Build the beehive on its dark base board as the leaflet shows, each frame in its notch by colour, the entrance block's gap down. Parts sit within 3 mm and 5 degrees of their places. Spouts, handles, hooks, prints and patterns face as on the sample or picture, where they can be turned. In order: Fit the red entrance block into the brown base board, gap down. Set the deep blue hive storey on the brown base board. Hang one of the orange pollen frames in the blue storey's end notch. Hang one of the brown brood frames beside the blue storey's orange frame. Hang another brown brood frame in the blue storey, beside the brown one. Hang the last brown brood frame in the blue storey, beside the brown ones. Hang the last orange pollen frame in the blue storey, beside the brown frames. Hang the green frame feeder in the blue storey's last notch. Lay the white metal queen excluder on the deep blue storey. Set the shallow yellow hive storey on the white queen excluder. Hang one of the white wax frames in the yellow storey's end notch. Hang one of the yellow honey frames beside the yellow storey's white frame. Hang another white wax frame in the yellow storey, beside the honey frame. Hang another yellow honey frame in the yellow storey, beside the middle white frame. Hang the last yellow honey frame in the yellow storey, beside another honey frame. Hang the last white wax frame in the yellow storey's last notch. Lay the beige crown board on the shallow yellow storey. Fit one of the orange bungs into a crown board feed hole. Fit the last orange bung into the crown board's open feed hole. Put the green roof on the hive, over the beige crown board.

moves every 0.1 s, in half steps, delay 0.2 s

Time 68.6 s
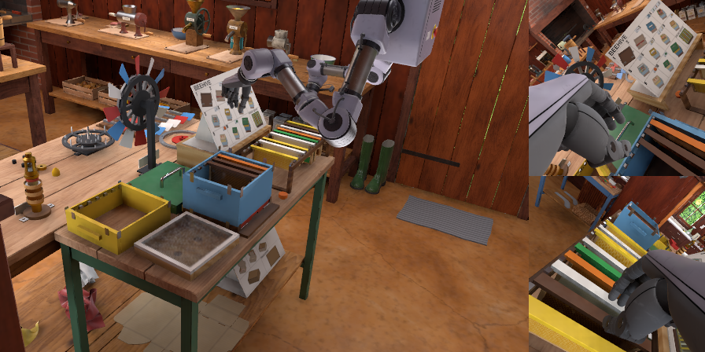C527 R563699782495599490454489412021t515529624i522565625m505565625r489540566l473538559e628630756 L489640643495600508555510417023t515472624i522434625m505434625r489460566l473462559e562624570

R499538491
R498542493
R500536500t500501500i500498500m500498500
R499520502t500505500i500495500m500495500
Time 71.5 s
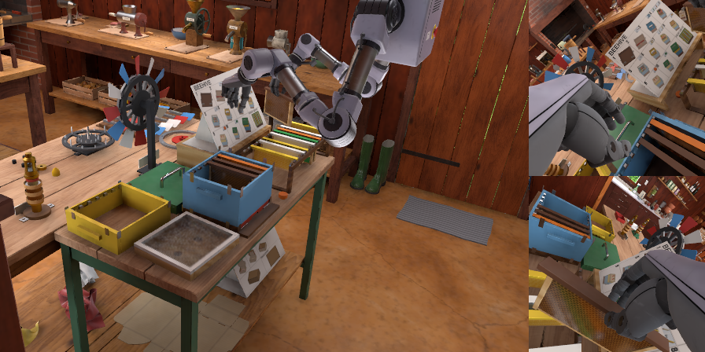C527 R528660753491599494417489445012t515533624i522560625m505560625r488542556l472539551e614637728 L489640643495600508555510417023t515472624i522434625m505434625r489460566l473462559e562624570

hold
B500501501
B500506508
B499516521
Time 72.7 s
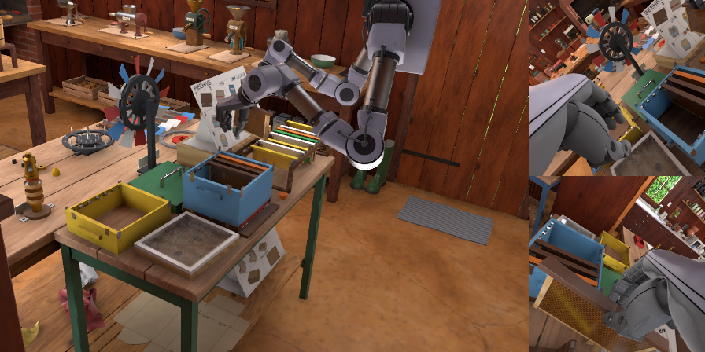C527 R498660700492599492432489427012t515533624i522560625m505560625r488543556l472540551e588637696 L489640584493600507574510434023t515472624i522434625m505434625r489460566l473462559e577624531

B496543556
B497535546
B498525533
B499513517
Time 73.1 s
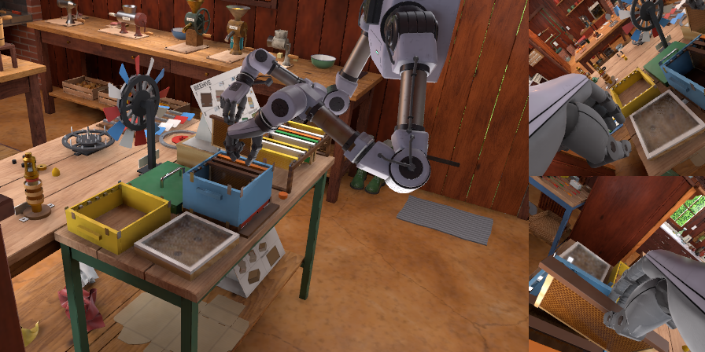C527 R485660654494599491448489415012t516533624i522560625m505560625r488543556l472540551e574637668 L499640538492600505586510450023t515472624i522434625m505434625r489460566l473462559e596624504

hold
hold
hold
hold
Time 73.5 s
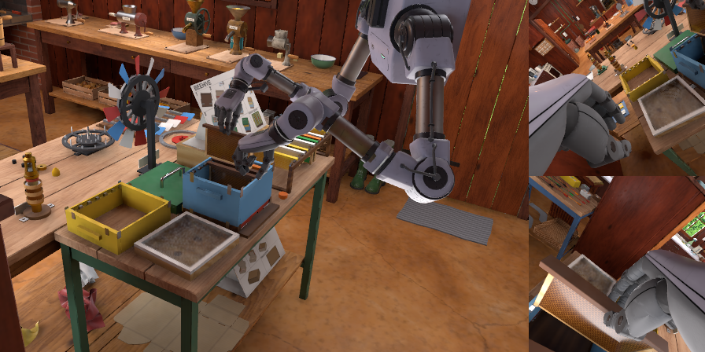C527 R483660638494599491454489412012t516533624i522560625m505560625r488543556l472540551e571637659 L505640524492600505589510456023t515472624i522434625m505434625r489460566l473462559e604624496

hold
hold
R500518500504494501500
R499542502506490500500t503529488
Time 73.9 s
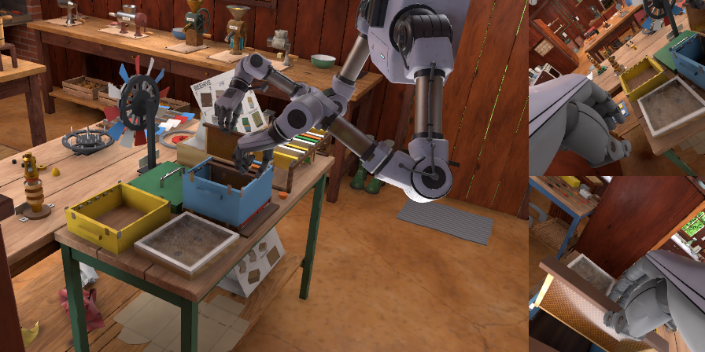C527 R483660639494599491454489412012t516533624i522560625m505560625r488543556l472540551e571637659 L504640525492600505589510455023t515472624i522434625m505434625r489460566l473462559e604624497

R499568502504494499500
R500588500502498501500
R503602499
R500598500
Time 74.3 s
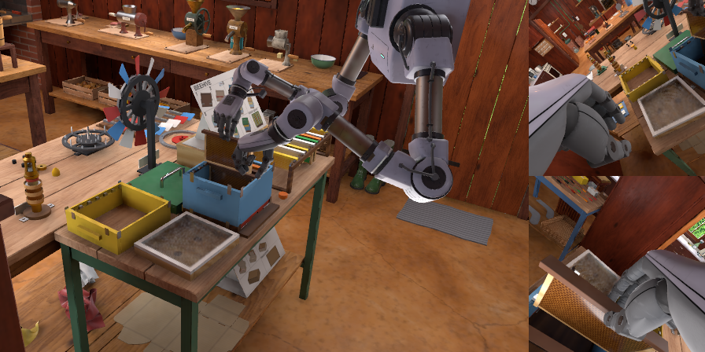C527 R483669639495600493458492410012t515533624i522560625m505560625r488543556l472540551e571637658 L504640525492600505589510455023t515472624i522434625m505434625r489460566l473462559e604624497

R500588500
R500574500
R500552500
R500532500
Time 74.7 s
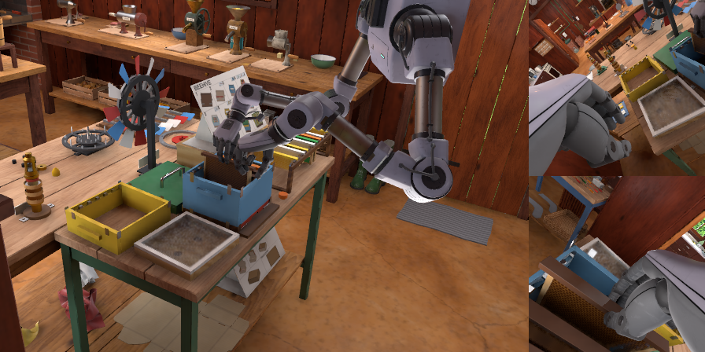C527 R483690639495600493458492410012t515533624i522560625m505560625r488543556l472540551e572638659 L504640525492600505589510455023t515472624i522434625m505434625r489460566l473462559e604624497

R500520500
R500518500t502522491i499489496m500490495
R500510500t501508498i500496499m500496499
R500504500t500499500i500501500m500501500
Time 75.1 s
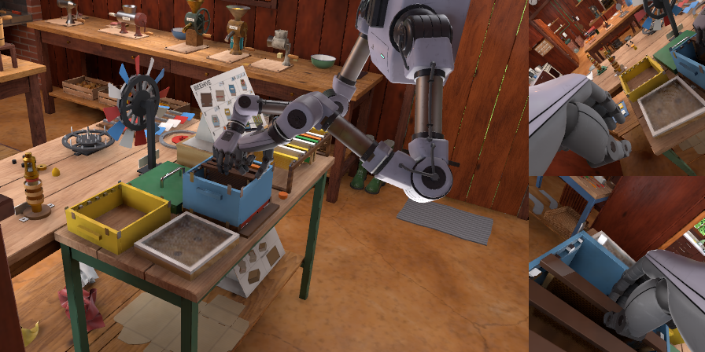C527 R483699639494600493458492410012t515533624i522560625m505560625r488543556l472540551e571637659 L504640525492600505589510455023t515472624i522434625m505434625r489460566l473462559e604624497

hold
Ri500501500
Rt500500499m500501500
Rt500498500i500502500m500502500
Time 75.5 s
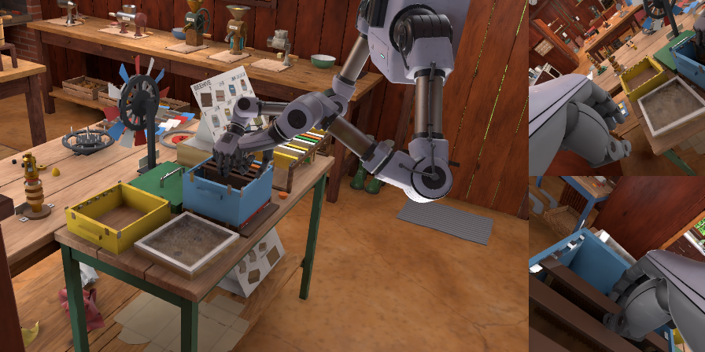C527 R483701639494600493458492410016t515531624i522562625m505562625r488543556l472540551e571637658 L504640525492600505589510455023t515472624i522434625m505434625r489460566l473462559e604624497

R500496500t500498500m500502500
R501474503t500498500
R507452509500496500500r500499502l500499501
R528456535500484500500r500499505l500499504
R549472564499472497500r500497506l501498505
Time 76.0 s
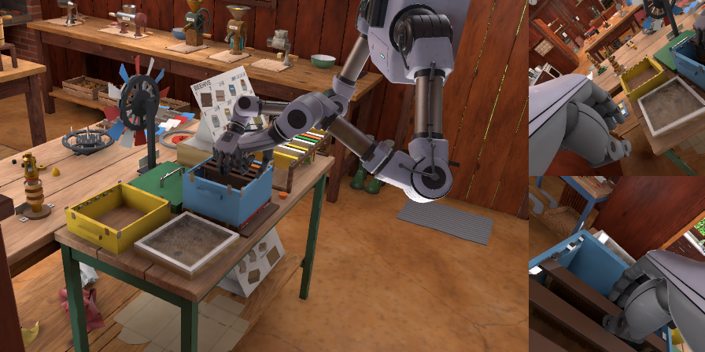C527 R483698639494600494458492410020t515529624i522564625m505564625r488543556l472540551e572637659 L504640525492600505589510455023t515472624i522434625m505434625r489460566l473462559e604624497

R561488584497464497500m500501500r500498507l500498506
R564498589496462499500i500501500r500499505
R563504584496464499500t500500501l500500503
R562504582497464497500r500500502
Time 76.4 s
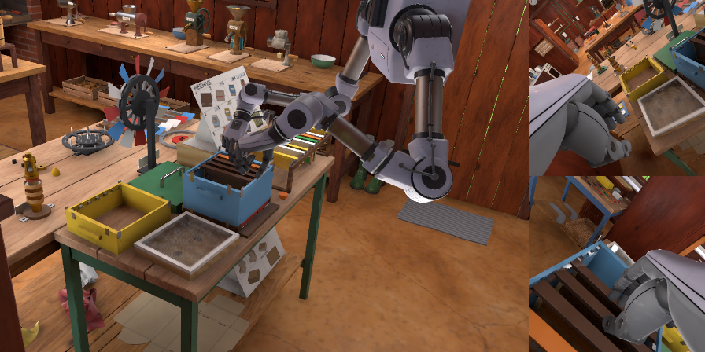C527 R492691651496600492475491403021t515529624i522564625m505564625r489540562l473538556e576638671 L504640525492600505589510455023t515472624i522434625m505434625r489460566l473462559e604624497

R549502564499472497500l500500501
R536502549499480497500
R517502523499490497500
R504500508
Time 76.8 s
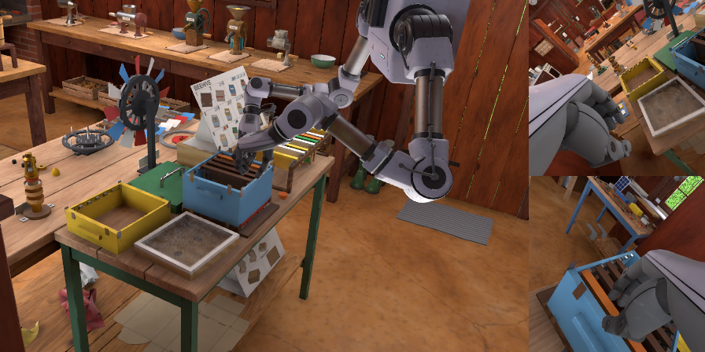C527 R505692668499599490500490401022t515528625i522565625m505565625r489540566l473538559e581634688 L504640525492600505589510455023t515472624i522434625m505434625r489460566l473462559e604624497

hold
hold
B500499499
B501494492
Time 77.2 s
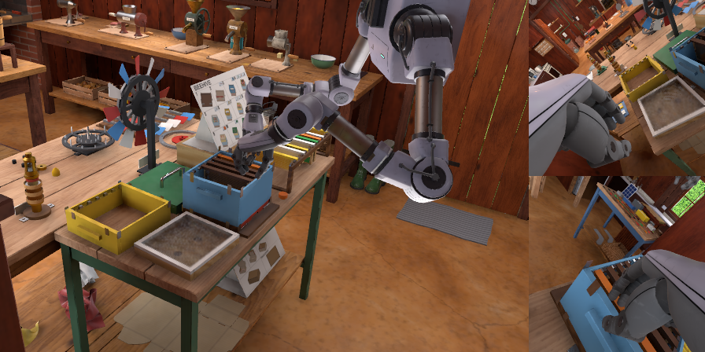C527 R508692671500599489505489401022t515529625i522565625m505565625r489540566l473538559e581634691 L504640525492600505589510455023t515472624i522434625m505434625r489460566l473462559e604624497

B503486479
B505476465
B506467452
B507459441
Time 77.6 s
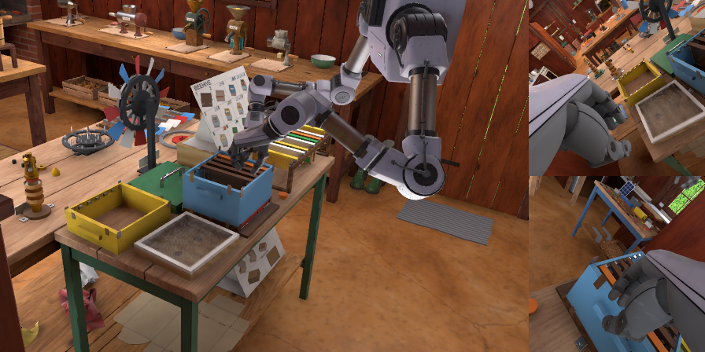C527 R510692679500599489500489401022t515529625i522565625m505565625r489540566l473538559e583634694 L500640533492600505587510452023t515472624i522434625m505434625r489460566l473462559e600624500

B508453433
B508450428
B508450427
B507453431
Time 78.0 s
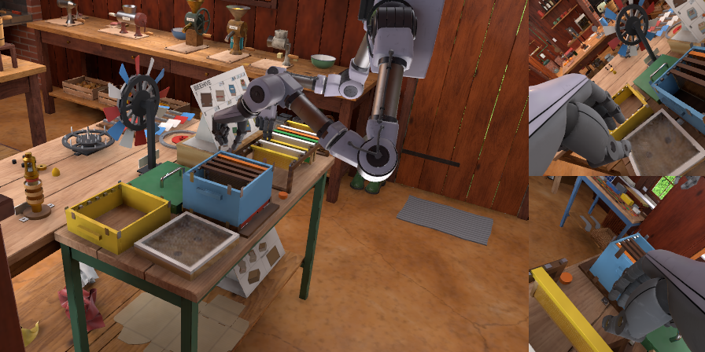C527 R522692715498599489482489402022t515529625i522565625m505565625r489540566l473538559e595634714 L485640573493600506577509436023t515472624i522434625m505434625r489460566l473462559e579624520

B507457437
B507461444
B506469454
B504478468
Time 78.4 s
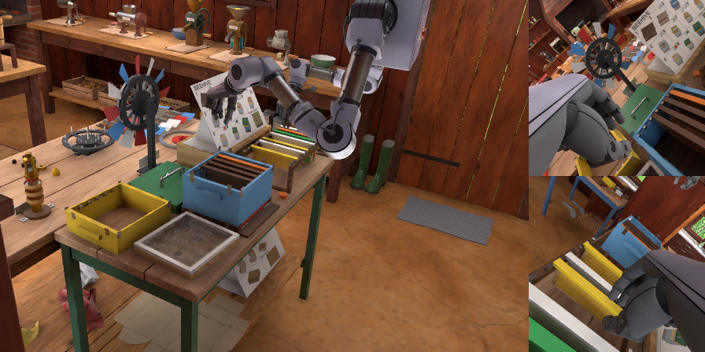C527 R543692751496599490462489408022t515529625i522565625m505565625r489540566l473538559e616634736 L479640620495600507562509422023t515472624i522434625m505434625r489460566l473462559e559625549

B502489483
hold
hold
hold
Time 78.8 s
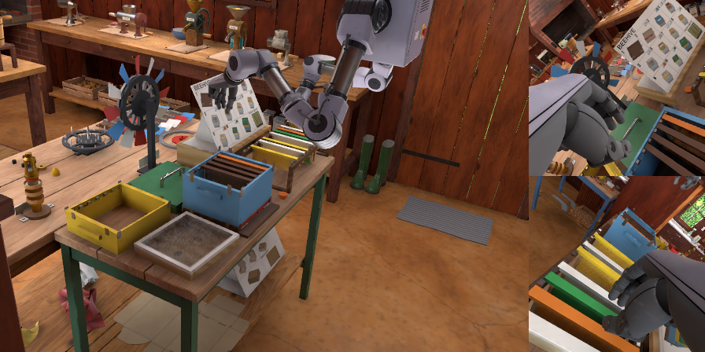C527 R554692765495599490454489412022t515529625i522565625m505565625r489540566l473538559e628634745 L479640639495600508555509417023t515472624i522434625m505434625r489460566l473462559e551625566

hold
hold
hold
R505522504
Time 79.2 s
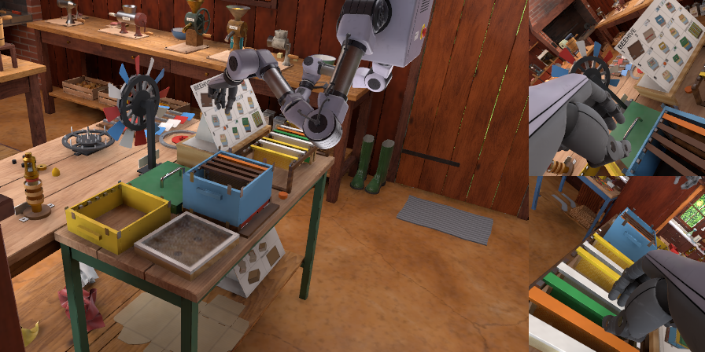C527 R554692764495599490455489411022t515529625i522565625m505565625r489540566l473538559e627634744 L478640638495600508555510417023t515472624i522434625m505434625r489460566l473462559e551624565

R508544507
R505558504
R502564501
R500554500
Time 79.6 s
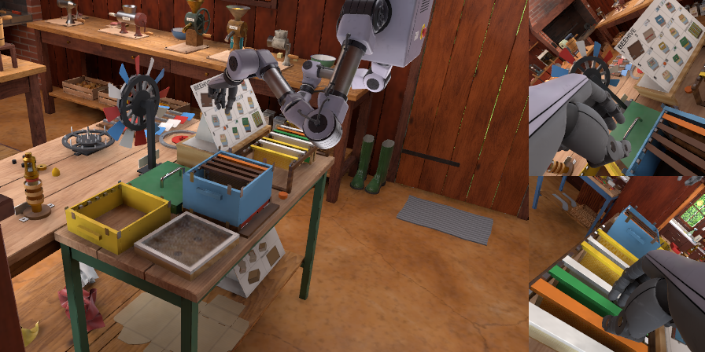C527 R555698765495599490455489412022t515529625i522565625m505565625r489540566l473538559e626634744 L478640638495600508555510417023t515472624i522434625m505434625r489460566l473462559e551624565

R500536500t500503500i500498500m500498500
R500520500t500506500i500495500m500495500
Rt500506500i500495500
Rt500499500i499494500m500502501
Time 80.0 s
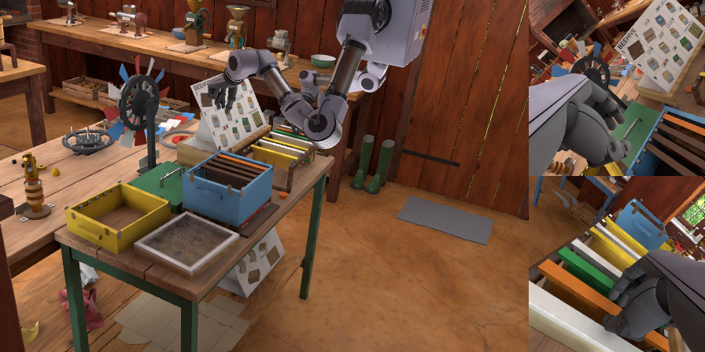C527 R555708765495599490455489412017t515531625i522564625m505562625r489540566l473538559e621634743 L478640638495600508555510417023t515472624i522434625m505434625r489460566l473462559e551624565

Rt500507498i500497499m500498499
Rt502520493i499492497m500493497r500500498l500500498
Rt503531488i499487495m500488495r500500497
R501498498t504532486i499485494m500487494r500500497l500500497
R501478498m500486494r500500497
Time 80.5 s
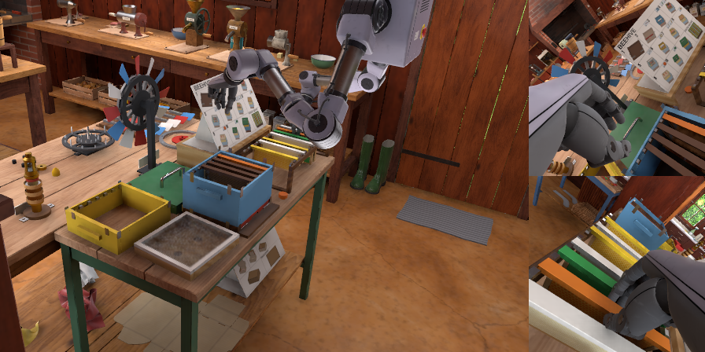C527 R555709765495599490455489411014t515532625i522561626m505561625r489540566l473538559e620634742 L478640638495600508555510417023t515472624i522434625m505434625r489460566l473462559e551624565

R500450500i499484494r500500497l500500498
R499424502r500500497l500500498
R500406500m500485493r500500497l500500498
R500396500
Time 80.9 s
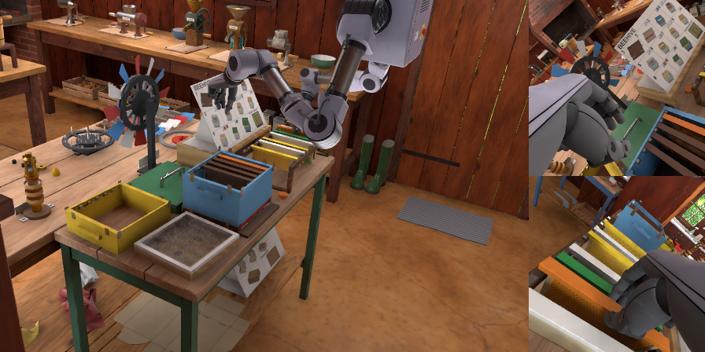C527 R555704765495599491455489412012t515534624i522561625m505561625r489540561l473538556e623634743 L478640638495600508555510417023t515472624i522434625m505434625r489460566l473462559e551624565

R496396499498502499500r500501497l500501498
R478410490498510499500
R454424479497518501500
R431444469499524502500r500501499l500501498
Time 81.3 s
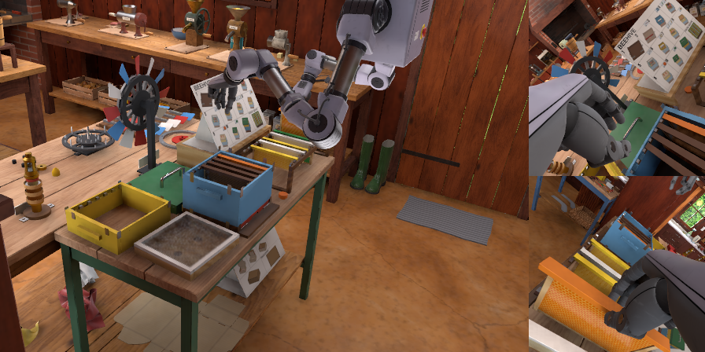C527 R555682765495599491454490412012t515534624i522561625m505561625r489540558l473538554e632632748 L478640638495600508555510417023t515472624i522434625m505434625r489460566l473462559e551624565

R415460463500530500500
R409468459498534499500
R409468459500536500500
R414468461502534501500
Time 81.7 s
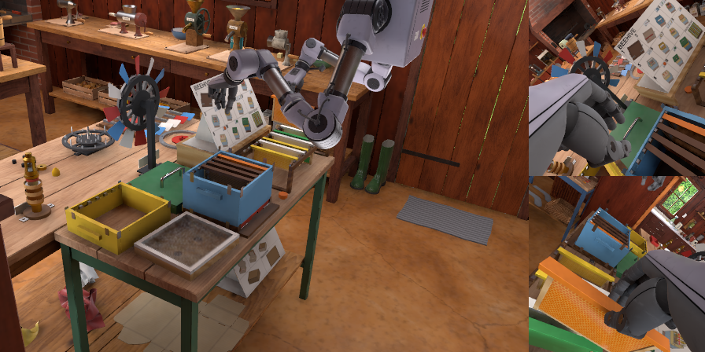C527 R541669759493599492439489421012t515534624i522561625m505561625r488542556l472539551e625634743 L478640638495600508555510417023t515472624i522434625m505434625r489460566l473462559e551624565

R418470462501530503500
R434476470499524502500
R454482479500518500500
R478492490
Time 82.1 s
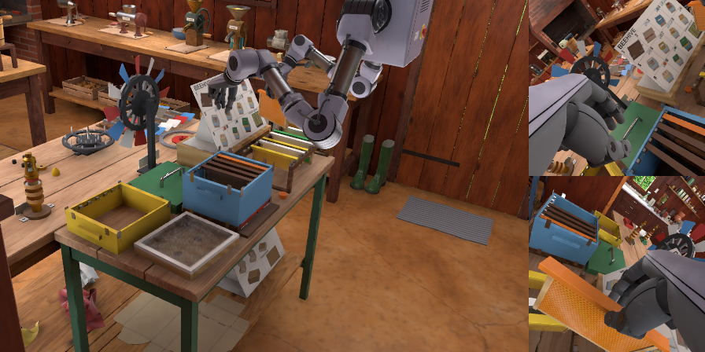C527 R522662750491599493422489439012t515534624i522561625m505561625r488542556l472539551e607637727 L478640638495600508555509417023t515472624i522434625m505434625r489460566l473462559e551624565

hold
R500500500
hold
B500501501
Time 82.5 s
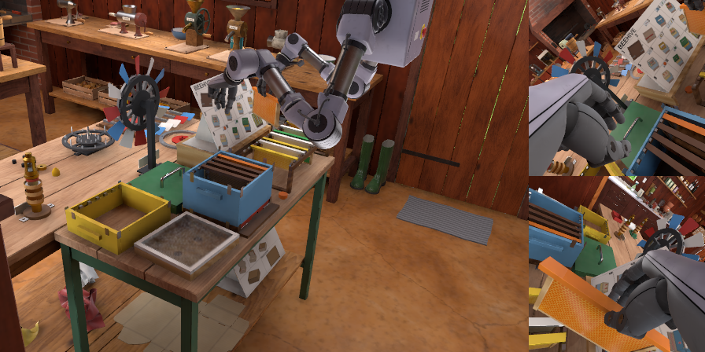C527 R515660747491599494417489446012t515534624i522561625m505561625r488542556l472539551e601637721 L478640638495600508555510417023t515472624i522434625m505434625r489460566l473462559e551624565

B499506508
B497515520
R499500497500502500500 B494526535
B492537549
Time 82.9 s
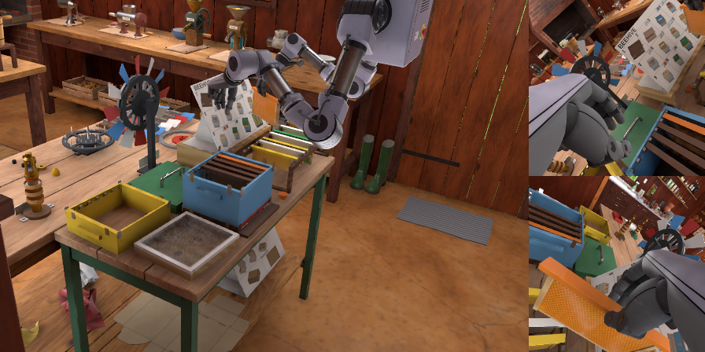C527 R514660746491599494417489445012t515534624i522561625m505561625r488542556l472539551e600637720 L478640637495600508556510418023t515472624i522434625m505434625r489460566l473462559e551624564

B490544558
B489550567
B488553572
B487554573
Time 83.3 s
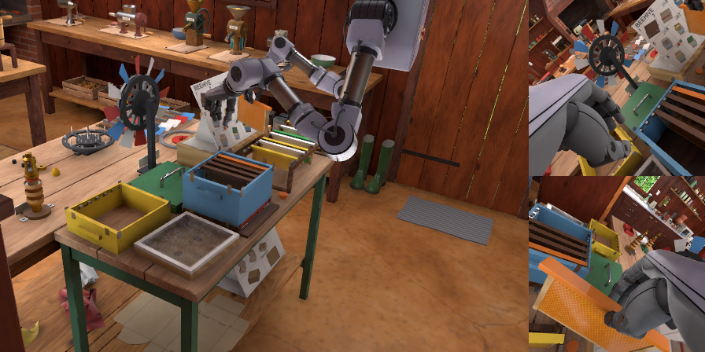C527 R499660718492599493425489435012t515534624i522561625m505561625r488542556l472539551e588637704 L478640605494600507567510426023t515472624i522434625m505434625r489460566l473462559e561624542

B487553571
B489548565
B490543558
B492535547
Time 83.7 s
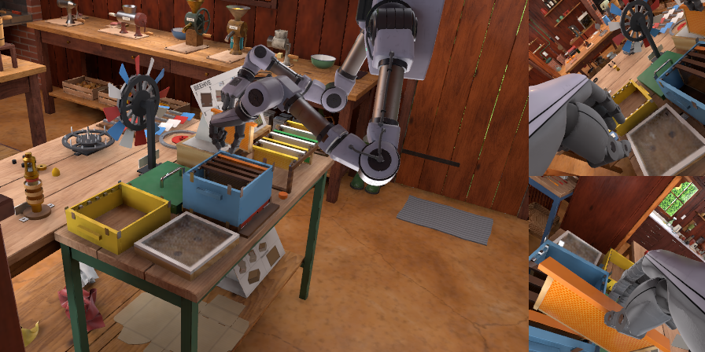C527 R484660668494599491441489420012t515534624i522561625m505561625r488542556l472539551e573637675 L488640553492600506581510442023t515472624i522434625m505434625r489460566l473462559e582624511

B495526534
B497515521
Rt505530487r500501500l500501500
R501498504
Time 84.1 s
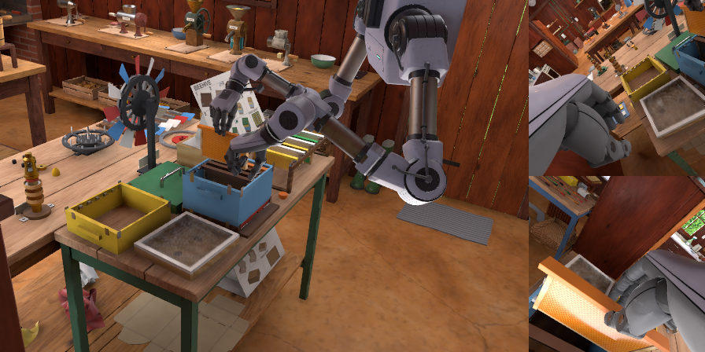C527 R479660633495599491454489412012t515534624i522561625m505561625r488542556l472539551e567637653 L501640520492600505589510455023t515472624i522434625m505434625r489460566l473462559e600624492

hold
hold
hold
hold
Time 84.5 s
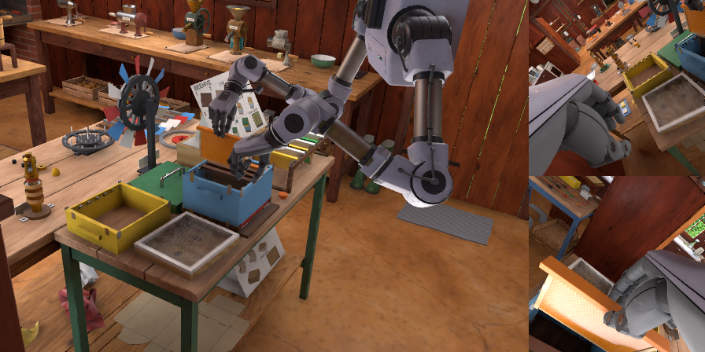C527 R479660631495599491455489411012t515534624i522561625m505561625r488543556l472540551e567637652 L502640518491600505589510456023t515472624i522434625m505434625r489460566l473462559e602624491

R499522502502496501500
R501548504503494503500
R501572504
R499588502
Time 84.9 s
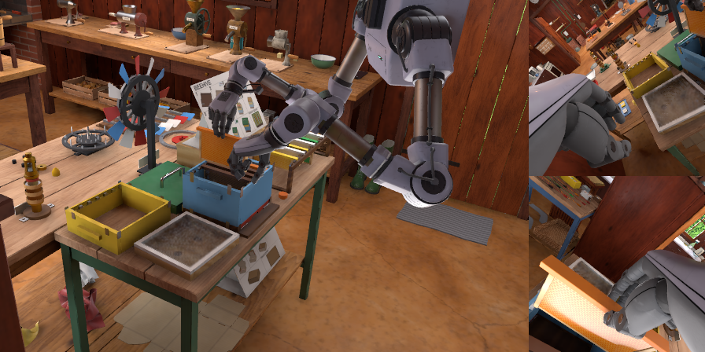C527 R479662631495599491456490411012t516534624i522561625m505561625r488543556l472540551e567637652 L502640518492600505589510456023t515472624i522434625m505434625r489460566l473462559e602624491

R500598500
R500596500
R500586500
R500572500
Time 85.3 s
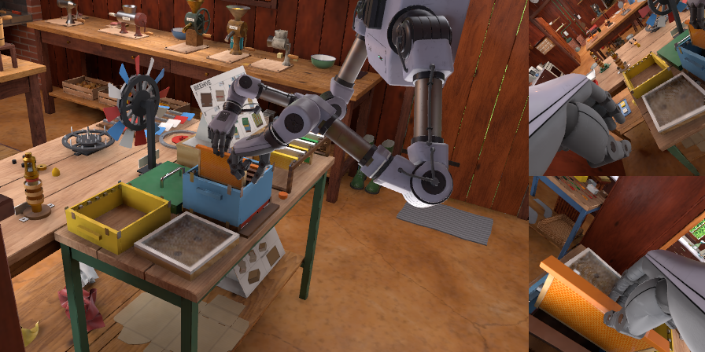C527 R479681631494599491458490410012t516534624i522561625m505561625r488543556l472540551e569638652 L502640518492600504589510456023t515472624i522434625m505434625r489460566l473462559e602624491

R500552500
R500532500
R500518500
R500516500t503523491i499488495m500489495
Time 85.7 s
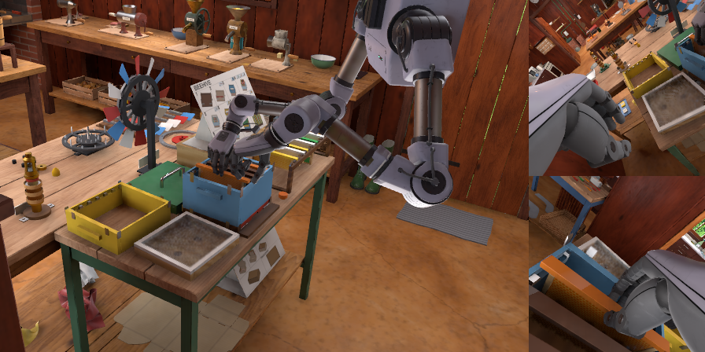C527 R479697631494599492458490410012t516534624i522561625m505561625r488543556l472540551e568637652 L502640518492600504589510456023t515472624i522434625m505434625r489460566l473462559e602624491

R500512500t501508498i500496499m500496499
Rt500499500i500501500m500501500
R500500500
Ri500501500
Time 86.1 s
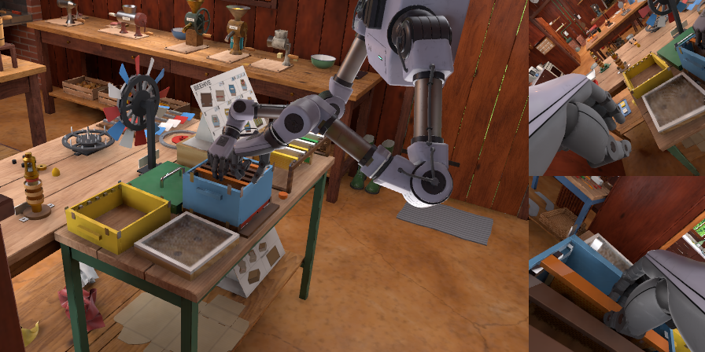C527 R479701632494599492458490410013t516533625i522561625m505561625r488543556l472540551e568637652 L502640518492600505589510456023t515472624i522434625m505434625r489460566l473462559e602624491

Rt500500499m500501500
Rt500498500i500503500m500503500
Rt500497500i500503500m500503500
Rt500496500
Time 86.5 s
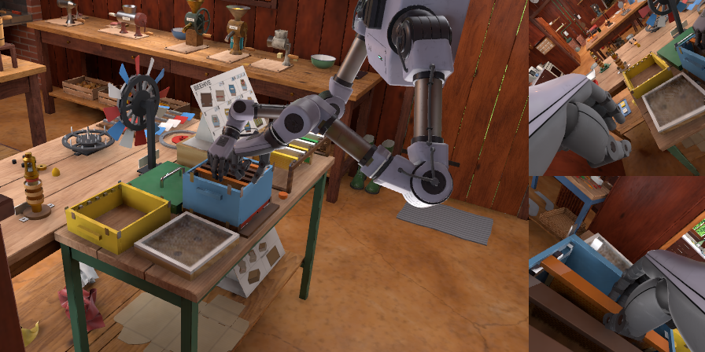C527 R479701631494599492458490410017t516532624i522563626m505563625r488543556l472540551e568637652 L502640518492600504589510456023t515472624i522434625m505434625r489460566l473462559e602624491

Ri500500499m500499500
R501500503t500496500i500499500
hold
Rt500495501
hold
Rt500494501
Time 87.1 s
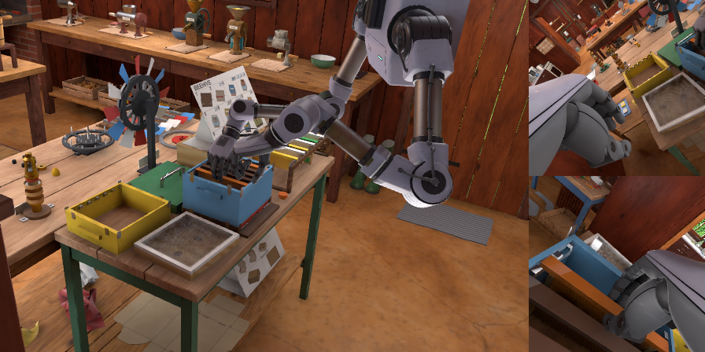C527 R479701631494599492458490410019t516531624i522565626m505564625r488543556l472540551e568637652 L502640518492600504589510456023t515472624i522434625m505434625r489460566l473462559e602624491

R501490503
R502470505t500494501
R511458517501494498500t500495501
R526458535501484498500t500499501r500499502l500499502
R538470554501476498500t499502500m500501500r500499505l501498505
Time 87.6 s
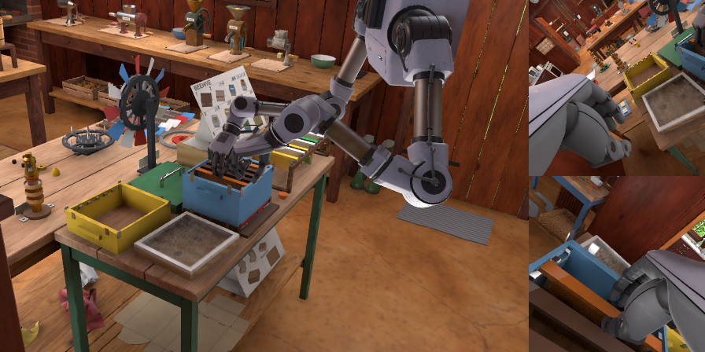C527 R480696632494599492458490410024t516526624i522565626m505564625r488543556l472540551e568637653 L502640518492600505589510456023t515472624i522434625m505434625r489460566l473462559e602624491

R547488566503470499500t499504500r500499505l501498506
R549498571501468498500r500499506l500499505
R553502572501468496500r500499505l500499503
R549502571501470496500r500499504l500500502
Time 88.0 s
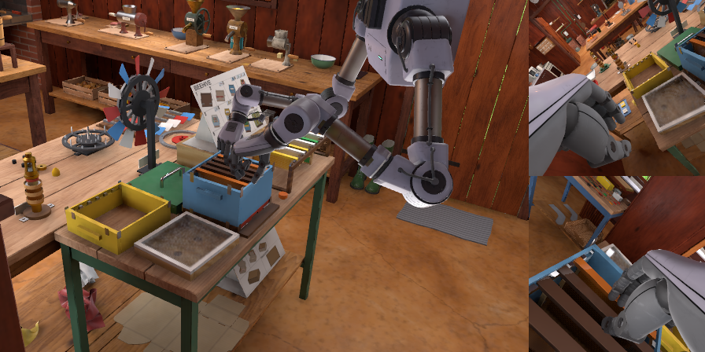C527 R489691644496600493476492403022t515527625i522565626m505565625r488542561l473538556e572638663 L502640518492600505589510456023t515472624i522434625m505434625r489460566l473462559e602624491

R548502568501470498500
R541500557501474498500l500500501
R531500543501480498500
R517502525501488498500
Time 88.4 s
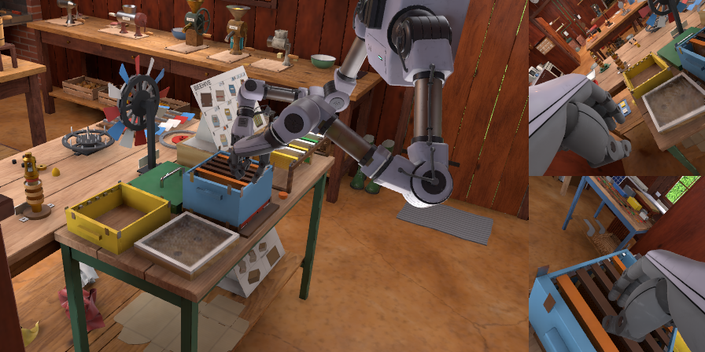C527 R500691659499600493499493400021t515528625i522565626m505565625r489540566l473538559e575636677 L502640518492600505589510456023t515472624i522434625m505434625r489460566l473462559e602624491

R507502511
hold
hold
B500497496
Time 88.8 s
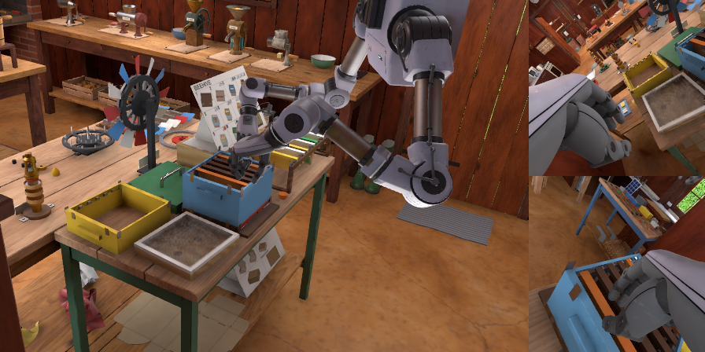C527 R503692664500600493506493400021t515528625i522565626m505565625r489540566l473538559e576634683 L502640518492600505589510456023t515472624i522434625m505434625r489460566l473462559e602624491

B502491486
B504481472
B505472459
R501498504 B505464447
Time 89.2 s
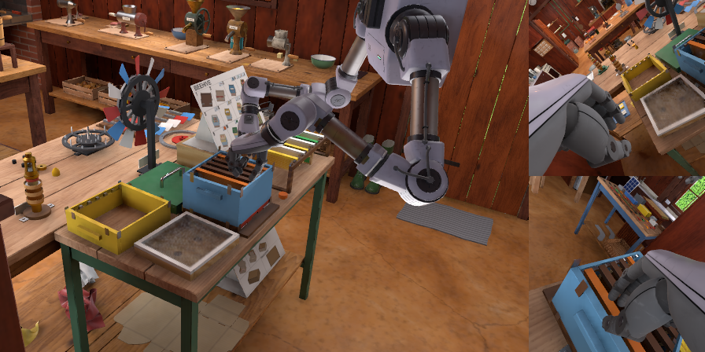C527 R504692669500600493503493400021t515528625i522565626m505565625r489540566l473538559e577634685 L499640523492600505588509454023t515472624i522434625m505434625r489460566l473462559e599624493

B506458437
B506453431
B506452429
B506453430
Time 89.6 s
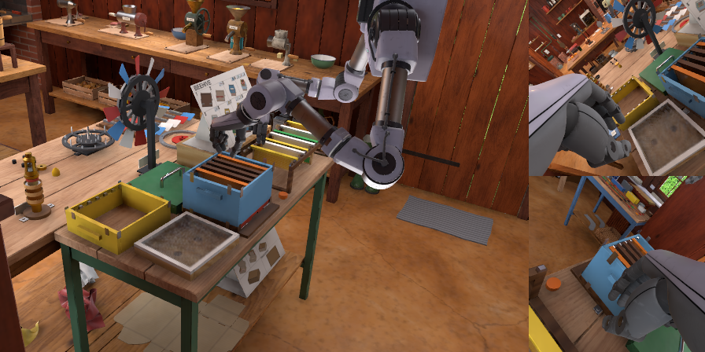C527 R515691703499600493486493401021t515528625i522565626m505565625r489540566l473538559e589634703 L485640560493600506579509439023t515472624i522434625m505434625r489460566l473462559e580624510

B506455432
B506459439
B505465448
B504473461
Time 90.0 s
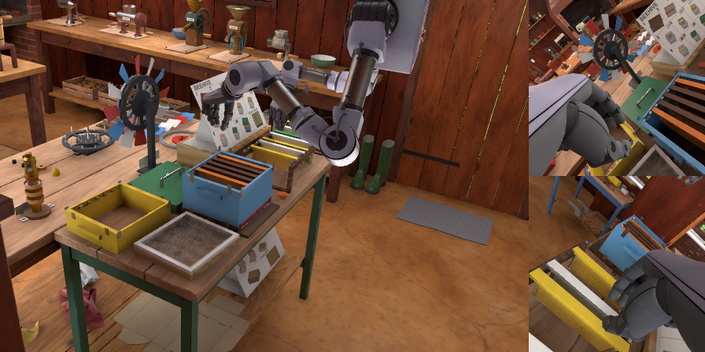C527 R537691740498600494465493407021t515528625i522565626m505565625r489540566l473538559e609634725 L477640607494600507564509424023t515472624i522434625m505434625r489460566l473462559e559625539

B503482474
B502493488
hold
hold
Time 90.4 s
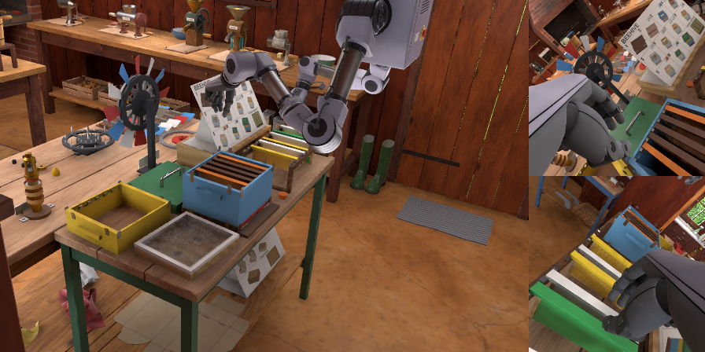C527 R551691758497600494455493411021t515528625i522565626m505565625r489540566l473538559e623634736 L477640632495600508556509417023t515472624i522434625m505434625r489460566l473462559e550625558

hold
hold
hold
R503520497500502500500
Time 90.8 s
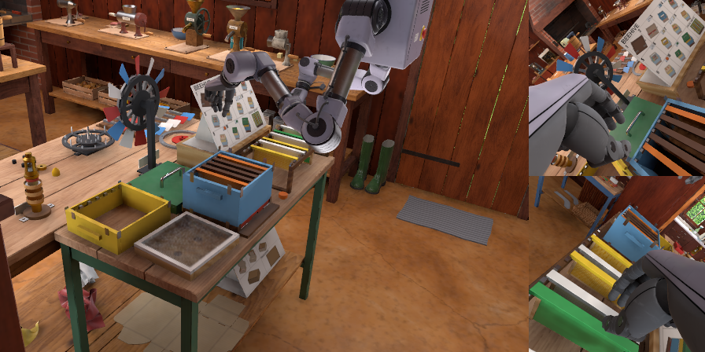C527 R550691757497600494455493411021t515528625i522565626m505565625r489540566l473538559e623634736 L476640631495600508556510418023t515472624i522434625m505434625r489460566l473462559e549624558

R506542496
R504560495
R500566500
R500554500
